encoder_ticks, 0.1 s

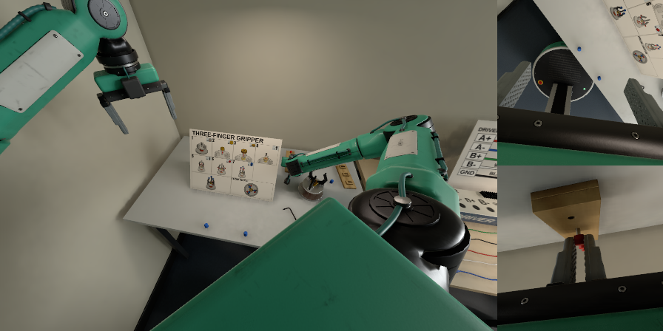R joints 65 76 -111 102 6 -60 122, 526 -614 40, 55 -57 -61, 72 69 1, 10. L joints 95 5 -66 79 91 -115 75, 579 -50 469, 0 0 -100, 0 -100 0, 110. Torso joints 715. Base. Camera 121 -48 706, 56 -39 -73, -57 -82 0
2792,2911,790,3207,2121,1370,3432,10,3134,2110,1300,2947,3080,736,2900,110,715,0,0,2048

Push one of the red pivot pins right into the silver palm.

2794,2915,792,3211,2124,1369,3427,0,3134,2110,1300,2947,3080,736,2900,110,716,0,0,2048
